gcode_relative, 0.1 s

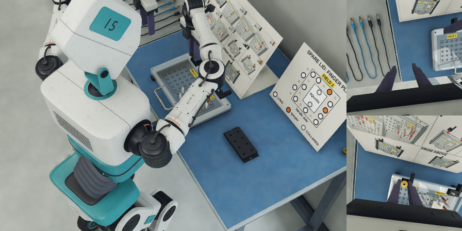R 546 21 84, 0 0 -100, -28 -96 0, 24. L 514 241 128, 0 0 -100, -36 -93 0, 56. Base. Camera -398 -762 1402, 41 40 -82, 66 -75 -4

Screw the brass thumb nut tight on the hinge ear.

T1 G91 G1 X0.0 Y0.0 Z0.0 A0.0 B0.0 C-11.9 S0.0
